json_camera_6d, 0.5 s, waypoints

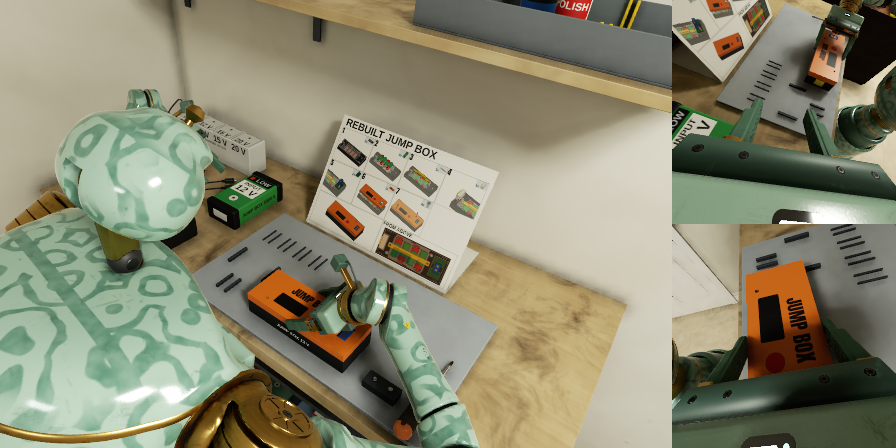R -55 171 978, -66 17 73, 60 -46 65, 95. L -286 -116 1111, 70 71 10, -44 53 -72, 54. Base. Camera 804, 5 -79 -61
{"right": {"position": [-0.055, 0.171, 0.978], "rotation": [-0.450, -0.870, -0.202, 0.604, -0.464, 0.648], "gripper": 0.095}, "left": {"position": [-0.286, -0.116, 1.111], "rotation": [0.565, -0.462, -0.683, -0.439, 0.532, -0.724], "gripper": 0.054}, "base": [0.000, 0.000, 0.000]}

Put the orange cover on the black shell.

{"right": {"position": [-0.055, 0.171, 0.978], "rotation": [-0.450, -0.869, -0.203, 0.604, -0.464, 0.648], "gripper": 0.109}, "left": {"position": [-0.286, -0.116, 1.111], "rotation": [0.565, -0.462, -0.683, -0.439, 0.533, -0.724], "gripper": 0.054}, "base": [0.000, 0.000, 0.000]}
